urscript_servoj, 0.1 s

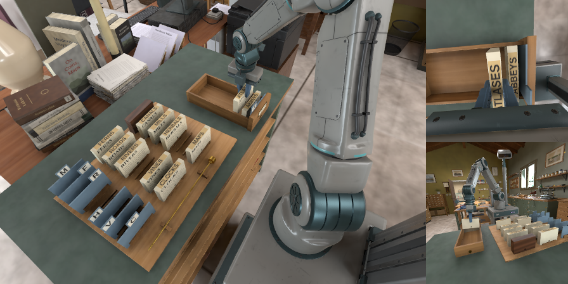R joints 61 31 21 109 -23 40 -114, 404 -356 111, 0 -9 -100, -100 3 0, 20. Torso joints 565. Base. Camera 156 260 697, 32 -50 -81, -86 -52 -2
servoj([1.0657, 0.5354, 0.3715, 1.9035, -0.3982, 0.7057, -1.9855])
rq_move(209)
set_torso([0.565])
set_base([0.000, 0.000, 0.0000])

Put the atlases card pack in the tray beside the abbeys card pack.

servoj([1.0971, 0.5947, 0.3886, 1.8775, -0.3702, 0.7088, -2.0285])
rq_move(255)
set_base([0.000, 0.000, 0.0002])
